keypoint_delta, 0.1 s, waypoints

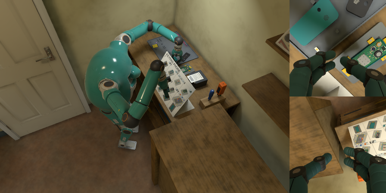R 99 1039 757, 26 97 -1, -12 4 99, 22, tips 0 -20 145, 12 19 146, -12 19 147. L 232 1383 1346, 0 100 0, 95 1 -32, 8, tips 0 13 145, 12 -12 147, -12 -12 147. Base. Camera 2275, -2 82 58, 100 3 0

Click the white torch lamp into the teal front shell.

R500500501500499503501499494t500500500i500499500m500500500 L472502507493500485501500514t500500500i500500500m500500500 B500500500
